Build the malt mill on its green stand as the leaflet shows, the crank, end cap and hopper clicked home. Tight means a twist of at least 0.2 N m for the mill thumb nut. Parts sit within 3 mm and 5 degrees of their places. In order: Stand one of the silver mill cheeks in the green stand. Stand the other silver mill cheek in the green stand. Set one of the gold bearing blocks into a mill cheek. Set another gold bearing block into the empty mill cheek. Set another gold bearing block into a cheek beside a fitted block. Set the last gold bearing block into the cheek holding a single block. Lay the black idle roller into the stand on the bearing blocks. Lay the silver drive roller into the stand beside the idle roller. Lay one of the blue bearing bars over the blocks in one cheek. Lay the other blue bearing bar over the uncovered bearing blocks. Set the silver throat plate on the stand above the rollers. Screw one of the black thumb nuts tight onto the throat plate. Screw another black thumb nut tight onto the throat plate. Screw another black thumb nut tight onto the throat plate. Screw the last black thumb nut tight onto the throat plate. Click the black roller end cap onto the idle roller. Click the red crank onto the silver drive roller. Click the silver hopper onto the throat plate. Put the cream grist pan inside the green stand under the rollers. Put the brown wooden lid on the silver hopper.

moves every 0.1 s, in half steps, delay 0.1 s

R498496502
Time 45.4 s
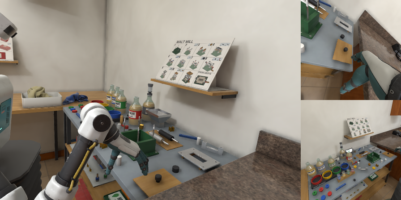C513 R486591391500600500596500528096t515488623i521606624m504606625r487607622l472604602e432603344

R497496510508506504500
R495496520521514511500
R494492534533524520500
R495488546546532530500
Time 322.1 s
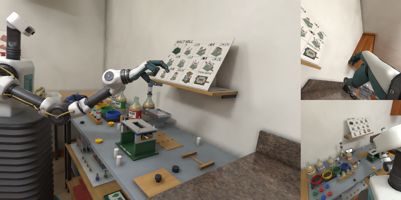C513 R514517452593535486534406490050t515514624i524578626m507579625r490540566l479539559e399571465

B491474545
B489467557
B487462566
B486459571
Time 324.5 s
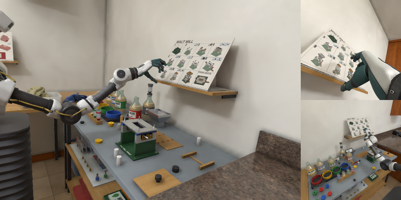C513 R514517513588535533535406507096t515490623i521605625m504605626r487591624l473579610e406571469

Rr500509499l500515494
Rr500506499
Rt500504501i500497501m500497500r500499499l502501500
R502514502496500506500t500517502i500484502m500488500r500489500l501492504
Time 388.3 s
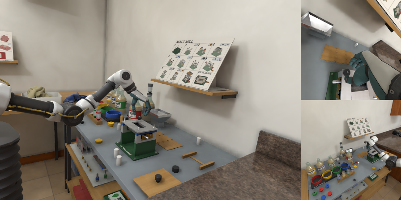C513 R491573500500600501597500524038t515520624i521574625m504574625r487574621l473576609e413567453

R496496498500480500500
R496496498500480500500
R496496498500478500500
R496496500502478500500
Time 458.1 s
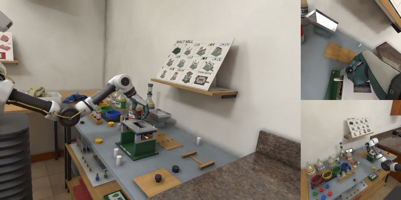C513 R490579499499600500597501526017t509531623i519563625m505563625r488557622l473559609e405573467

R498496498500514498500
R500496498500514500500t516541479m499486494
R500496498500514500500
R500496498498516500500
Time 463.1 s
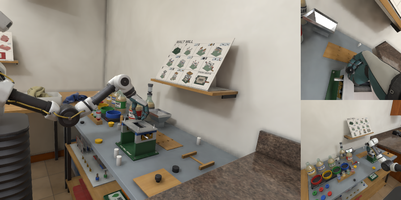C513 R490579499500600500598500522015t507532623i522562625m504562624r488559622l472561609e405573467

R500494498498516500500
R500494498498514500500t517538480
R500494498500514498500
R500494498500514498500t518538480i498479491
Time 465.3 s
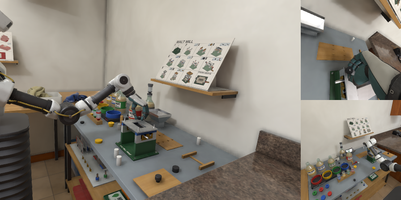C513 R491579499500600500600500503022t507529623i521567625m504563624r488563622l472564609e404572470

R496494502498464500500t506494501i500503500m500506501l500508500
R498496500498450500500
R498496500500442500500t501501501m500499500
R496496500502438500500
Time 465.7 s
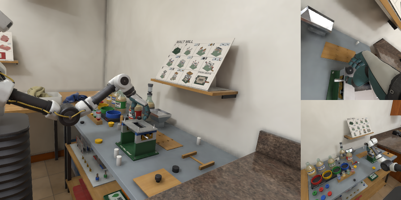C513 R491579499500600499597500524039t514520624i521573625m504573625r488572622l472574610e405573467

R496496500502438500500t500501500
R496496500500438500500t500501500
R496496500500438500500t500501500
R496496500500438500500
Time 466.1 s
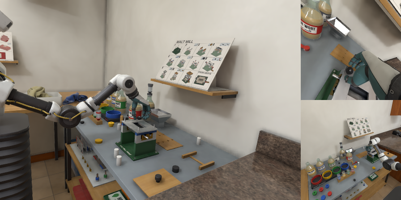C513 R490579499500600499575501566037t515521624i521573625m504572625r488572622l472575610e410571459

R496496500502442500500
R498496500502462500500
hold
hold
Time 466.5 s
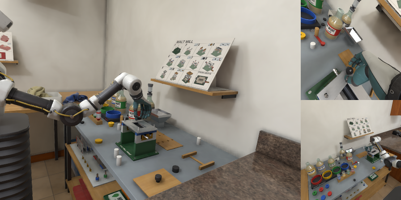C513 R490579499500600500550500586036t515522624i521573625m504572625r488572622l472575610e413567456

R496496500t499499500
hold
Rt500505500i500496500m500495500r500494500l500496500
R496496498
Rt500505500i500496500m500495500r500494500l500495500
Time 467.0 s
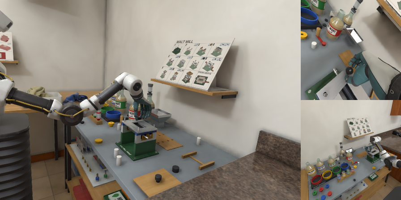C513 R490579499500600500550500587032t515523625i521571625m504570625r488570622l472573610e414567456

R496496498500502500500t500505500i500496500m500495500r500494500l500495500
R496496500500510500500t500505500i500496500m500495500r500494500l500494500
R498496500500522500500i500496500m500495500r500494500l501494500
R498496502500532498500t500499500i500496500m500495500r500494499l501494500
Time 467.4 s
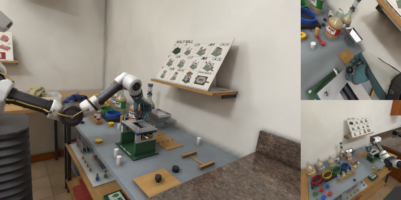C513 R490579499500600500553500585022t515528625i521566625m504564625r488562622l472566610e413568456

R496498502500538498500t501508498i500497499m500498499r500498500
R496498500500540500500t503526491i500490496m500495497
R498498500500540500500t505540481i499483493m500490495
R498496500500540500500t506539481i499482493m500488495
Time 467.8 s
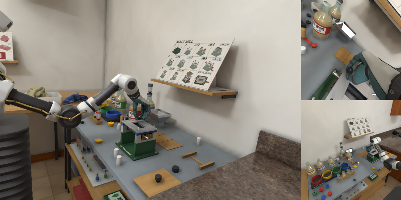C513 R490579499500600500575500566018t514531624i521563624m504564625r488559622l473561610e410572459

R500496500498542500500t507540479i499480492m501486494
R502496500498542500500
R502496498498542498500t510539480
R502496498500542498500i498481493
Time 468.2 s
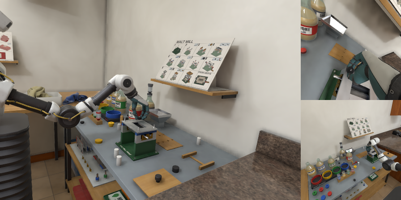C513 R490579499500600500589500546017t510532623i522562624m504565625r488559622l473561610e407573463

R502496496500542500500t514539479i498482493m500485493
R502496496498542500500
R502496494498542500500
R502494494498538500500t519539479
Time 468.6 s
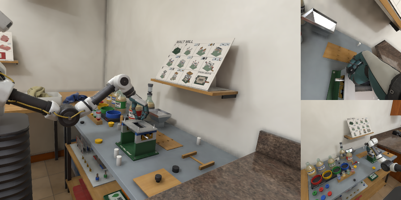C513 R490579500500600500598500521015t505533622i522561624m504565625r488559622l473561610e405573467

R502494492498528500500
R498496498500500500500t523539479m501484493
hold
Rt525539478m501483493
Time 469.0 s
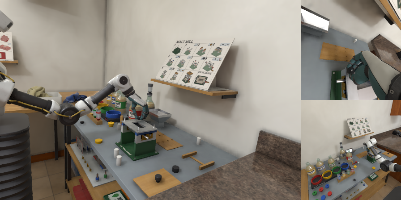C513 R490579500500600501599500513014t504534622i523560624m504565625r488559622l473561610e404573469

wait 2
Rt523539480m500485494
Rt513519494i498492497m500492497
Rt499500500i500500501m500499500
R498490498t500501500i500499500m501500500
R498480498t501501500i500499500
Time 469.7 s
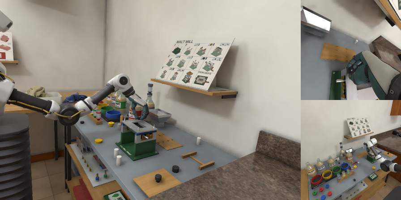C513 R490579500500600501599500513016t504533622i523560624m504566625r488559622l473561610e404573469

R498470496
R498462496
R496468498t511504501i497500500
Rt511507500i498499500m500498500r500504500l500504500
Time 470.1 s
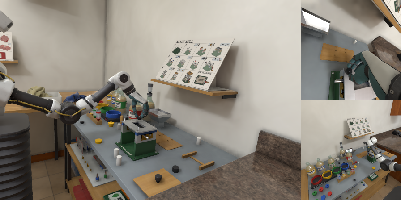C513 R490575499500600501599500512016t505533623i523560624m504566625r488559622l473561610e405570470

Rt509508499i498498500
Rt503499500i500501500m500499500
Rt500493501i500502501m500498500
Ri500503501
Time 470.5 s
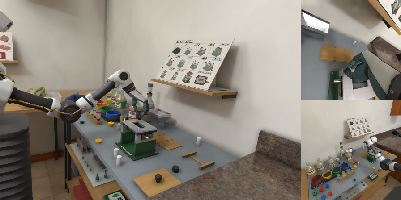C513 R490574500500600501599500512008t515539623i521559624m504564625r488563622l473565610e405569470

hold
hold
R496496502
hold
hold
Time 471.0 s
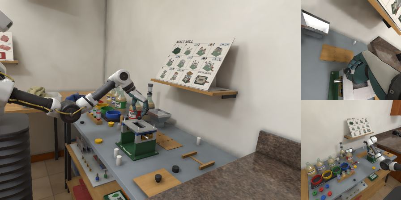C513 R490574500500600501599500512016t514531624i521562625m504563625r488563622l473565610e405569470

hold
R498496500500492500500t501492501i500508500m500507500r500508500l500507500
R498496500500484500500t501489501i500511500m500511500r500510500l500510500
R498496498500480498500r500509500l500509500
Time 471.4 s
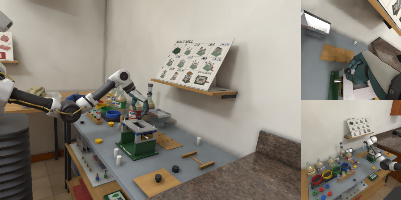C513 R490574500499600501599500515023t515528624i521566625m504566625r488567622l473569610e405569470

R498496500500478498500
R498496500500478500500
R498496500500478500500
R498496498500480500500
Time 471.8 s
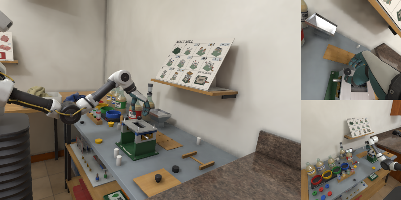C513 R490574500500600500595500531038t515521625i521573625m504574625r488573622l473575610e407570467

R496496498500480500500
R496496498500478500500
R498496500500478500500
R498496500500478500500
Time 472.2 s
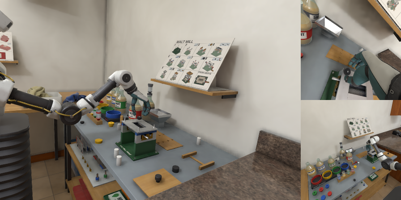C513 R490574499500600500589500545038t515521625i521573625m504574625r488573622l473575610e408570465

R498494500502480500500
R496496498500480500500
R498496498500480498500
R498496500500478498500
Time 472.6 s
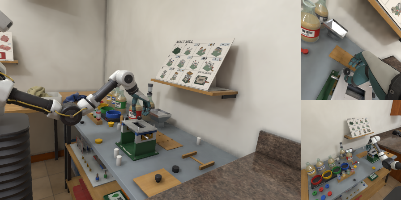C513 R490574499500600500583500556038t515521625i521573625m504574625r488573622l473575610e409569463

R498496500502478500500
R496496500500480500500
R496496498500480500500
R496494500500478500500
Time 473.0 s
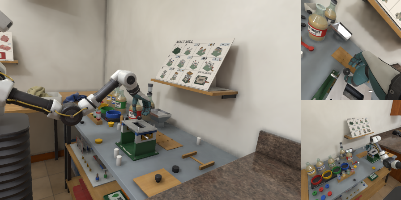C513 R490574499500600500573500568038t515521625i521573625m504574625r488573622l473575610e411568460

R498494500500478500500
R498496500500480500500
R498496498500480500500
R498496498500478500500
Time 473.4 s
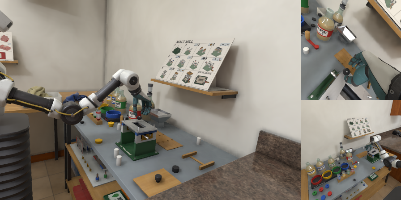C513 R490574499500600500563500578038t515521625i521573625m504574625r488573622l473575610e413566458

R498496500500478498500
R498496500500480498500
R496494500500482500500
R496496498500488500500
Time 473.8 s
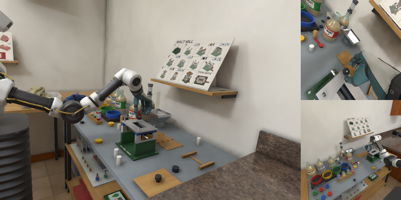C513 R491573499500600500551500586038t515521625i521573625m504574625r488573622l473575610e415564457

hold
hold
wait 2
R496506502
R496518502
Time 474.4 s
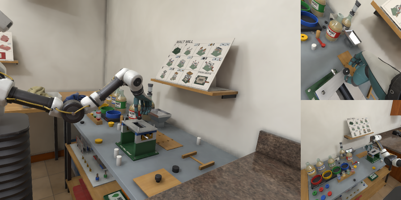C513 R491574499500600500549500587038t515521625i521573625m504574625r488573622l473575610e415564457

R496526502
R496522500
R496512500
hold
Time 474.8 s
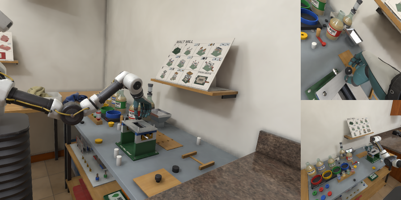C513 R490578499500600500549500587038t515521625i521573625m504574625r488573622l473575610e414567456

hold
hold
R498496500500500502500t500508500i500495500m500495500r500494499l500497500
R498496500500502502500
Ri500495500m500495500r500494500l500497500
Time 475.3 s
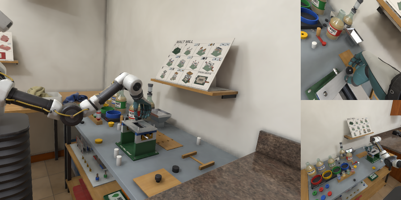C513 R490579499499600500549500587032t515524625i521571626m504571625r488570622l473574610e414567456

R496498500500504500500t500506499i500495500m500495500r500495500l500496500
R496498500500514500500t500501499i500495500m500495500r500496500
R496496500500528500500i500494500m500495500r500495500l500495500
R496496502500536498500i500499500m500495500r500495500l500495500
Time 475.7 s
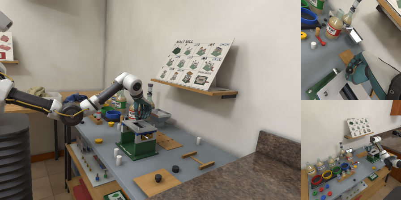C513 R490579499499600500555500584023t515528624i521565626m504565625r488564621l473570610e413568457

R496496500500540498500m500495500r500495500l500494500
R498496500500540500500i500497499m499500500r500495500l500492500
R498496498500542500500t501517496i500489497m500496498
R498498498500542500500t503529489i499482494m500492496
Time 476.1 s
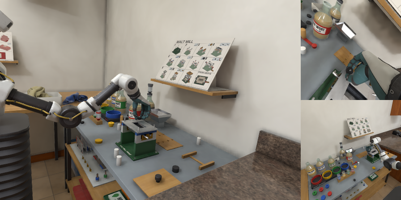C513 R490579499500600501573500569022t515527624i521564626m504563626r488559622l472563610e410571459

R496496500500542500500t503530488i499483494m501491496
R498496500498540500500t504529489i498482494m500489496r500499500l500499500
R500496498498540498500t506532486i498480492m501488495
R500496498498542498500t509536483i498478491m501486494
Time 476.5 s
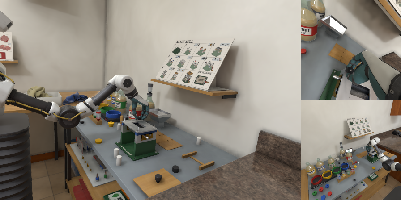C513 R490579499500600501590500543017t511531624i522562625m504564626r488557622l472559610e406573464

R500496496498540500500t512540480i498477490m501485493
R500496494500532500500
R502496494498522500500t516539480
R498496494498516500500i504475490
